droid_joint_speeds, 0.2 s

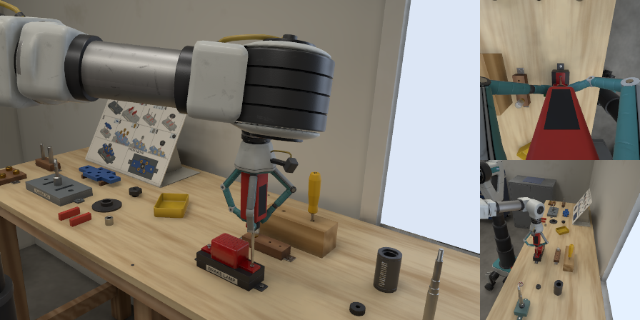R joints 87 55 -102 123 80 -79 -94, 487 -217 120, 0 0 -100, -96 29 0, 26, tips 0 -18 166, 18 10 166, -17 9 166. Torso joints 477. Base. Camera -68 -851 567, 60 74 -32, 78 -62 2

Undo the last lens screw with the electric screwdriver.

[-0.04, -0.01, -0.01, -0.02, -0.04, 0.03, 0.00, 0.94, 0.000, 0.000, 0.000, 0.000, 0.000, 0.000, 0.000, 0.000, 0.000, 0.000, 0.000, 0.000, 0.00]
